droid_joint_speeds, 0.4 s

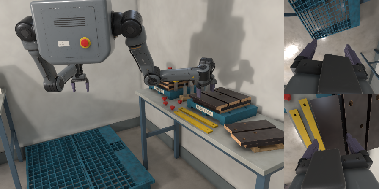R joints 26 10 90 89 -68 -101 -53, 302 -665 1009, 28 -8 -96, 46 -86 21, 94. L joints 17 -1 -5 86 3 -102 2, 525 214 977, 0 0 -100, 0 -100 0, 94. Torso joints 612. Base. Camera -1071 -361 1501, 94 7 -34, 6 -100 -5

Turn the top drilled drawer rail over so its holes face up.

[-0.95, -0.32, -0.70, 0.70, 0.54, 0.98, 0.31, 0.43, 0.00, 0.00, 0.00, 0.00, 0.00, 0.00, 0.00, 0.00, 0.000, 0.000, 0.000, 0.000]
